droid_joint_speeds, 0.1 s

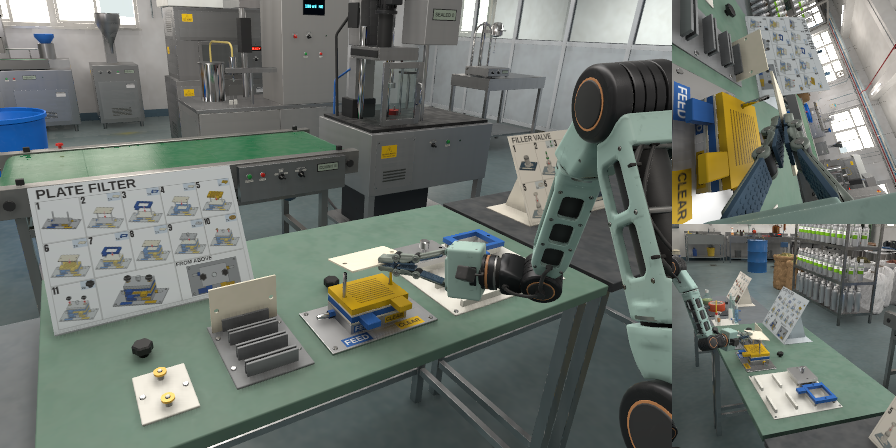R joints 23 31 -11 130 115 78 -64, 573 -53 146, 85 50 -15, 18 -2 98, 3. Torso joints 301. Base. Camera -54 510 577, 76 -52 -39, -56 -83 2

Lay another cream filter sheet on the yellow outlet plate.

[0.00, 0.15, 0.03, 0.05, 0.17, 0.06, -0.20, 1.00, -0.001, 0.000, 0.000, 0.00]
